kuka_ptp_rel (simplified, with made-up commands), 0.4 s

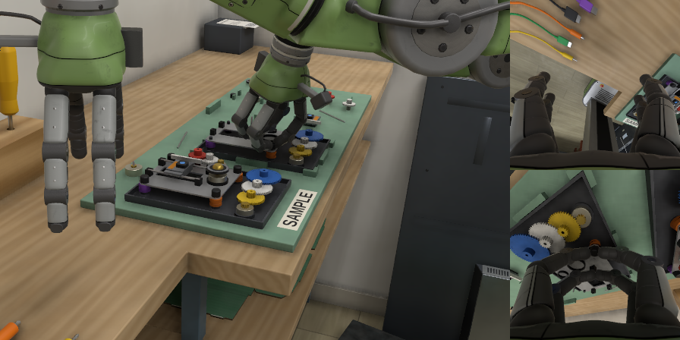R joints -35 -21 48 85 120 130 97, 425 -20 36, 24 -10 -97, 38 92 0, 8, tips 18 -12 130, 18 12 131, -18 7 130, -18 -6 130. L joints 30 -19 88 46 116 153 -154, 434 404 143, 0 0 -100, 51 -86 0, 126, tips 18 74 147, 18 -74 147, -18 -74 147, -18 74 147. Torso joints 741. Base. Camera 120 814 374, 32 -86 -40, -92 -38 6

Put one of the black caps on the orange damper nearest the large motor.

R: GRIP(6.0)
R: SET_thumb({thumb_x 0.0, thumb_y -2.4, thumb_z 2.2})
R: SET_index({index_x 0.0, index_y 2.5, index_z 1.3})
